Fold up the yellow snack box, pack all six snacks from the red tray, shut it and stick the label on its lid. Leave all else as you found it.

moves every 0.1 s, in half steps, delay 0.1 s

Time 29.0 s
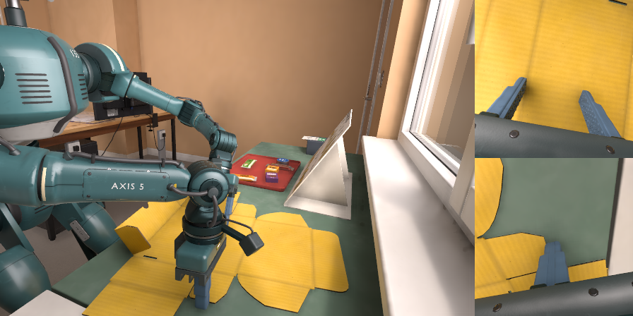C518 R489593338499600491476491403000e419527322 L485593403488588454403500525075e459535494

R503492525508498499500
R503484525518498498500
R503480525530498495500
R503478526540498492500
R505476530540498492500
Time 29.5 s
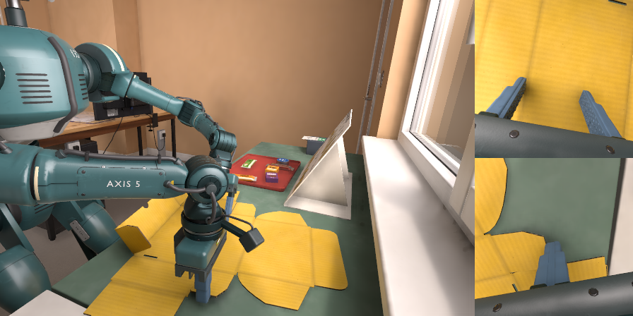C518 R489591339500600499476499403000e417526320 L484593403488588454403500525076e458535495

R506472534530496493500
R506472538518496498500
R508470546
R509472554506498500500
R513478564
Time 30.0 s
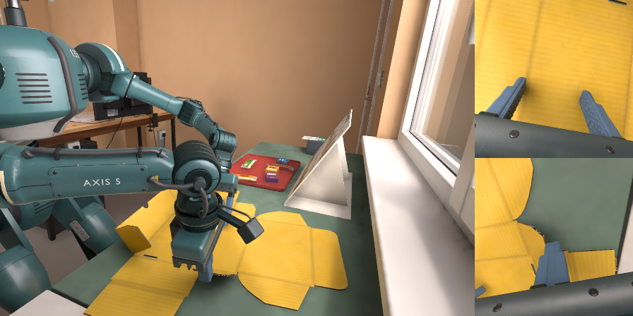C518 R490582343505598518477519405000e415526317 L484593403488588454403500525076e458535495

R513490570
R514514572e525502533
R514538574
R514554567 L493528498
R514548561
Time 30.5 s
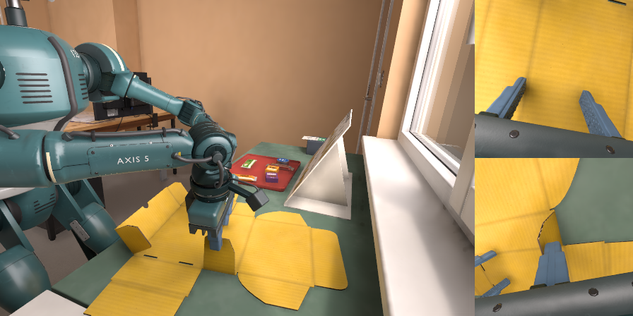C518 R493580360505598520477521405000e420525324 L484593403488588454403500525076e458535495

R511548547
R510544539
R509534531
R506520521
R497492499496500501500
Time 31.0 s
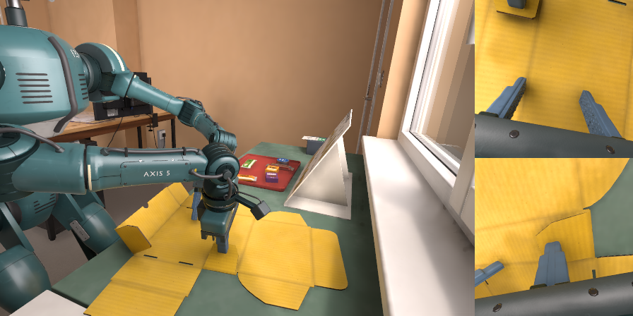C518 R496591371505598520478521405000e424530334 L484593403488588454403500525076e458535495

R489470487492500503500
R468456482484500504500
R448458487479500506500e491472463
R441474502477500506500
R447488513479500506500
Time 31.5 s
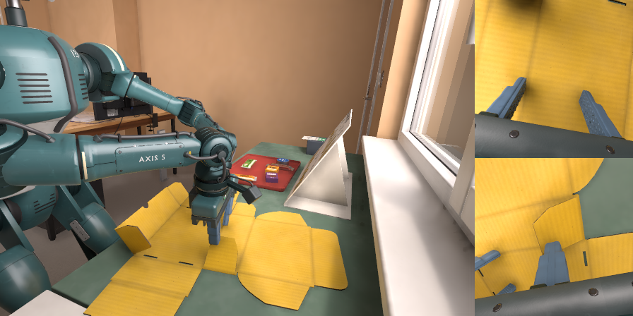C518 R490584370503599510477510403000e423526329 L484593403488588454403500525076e458535495

R468500512
R491502503
hold
hold
hold
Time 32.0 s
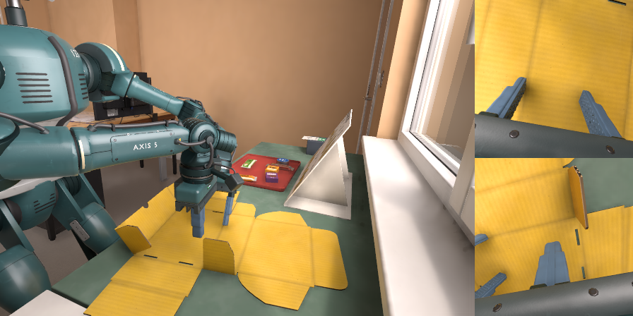C518 R482582372501600500477500403000e422525327 L484593403488588454403500525076e458535495

hold
R503502501
hold
hold
hold
